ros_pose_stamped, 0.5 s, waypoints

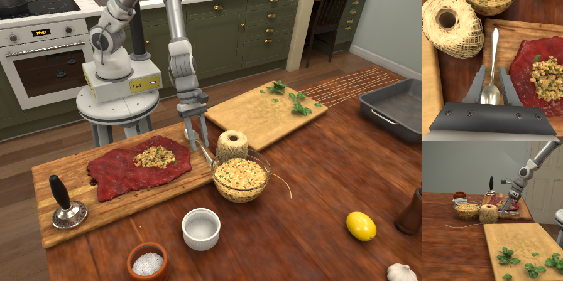R 519 121 35, 44 -1 -90, -2 -100 0, 31. Camera 1155 -205 641, -67 39 -64, 49 87 2
pose: {position: {x: 0.5190, y: 0.1212, z: 0.0352}, orientation: {x: 0.974, y: -0.009, z: 0.225, w: 0.004}}
gripper: {position: 0.0307}

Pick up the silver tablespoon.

pose: {position: {x: 0.5185, y: 0.1214, z: 0.0352}, orientation: {x: 0.974, y: -0.009, z: 0.225, w: 0.003}}
gripper: {position: 0.0000}
